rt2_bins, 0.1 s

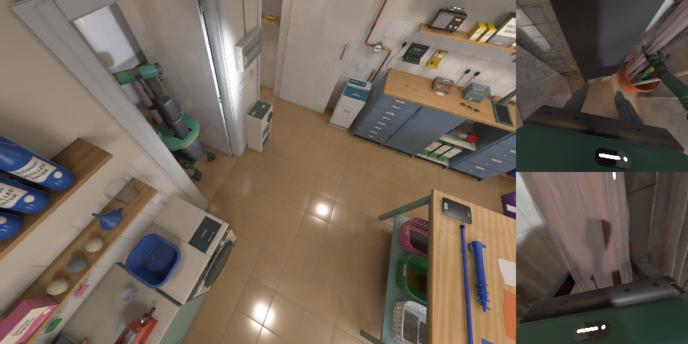R 837 -341 520, 94 -12 -30, -15 -99 -7, 107. L 552 168 953, 40 -19 -90, -42 -91 0, 59. Base. Camera -1515 860 2335, 20 -44 -88, -90 -44 1

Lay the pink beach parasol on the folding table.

0 128 128 128 128 129 128 12 128 128 128 128 128 128 119 128 128 128
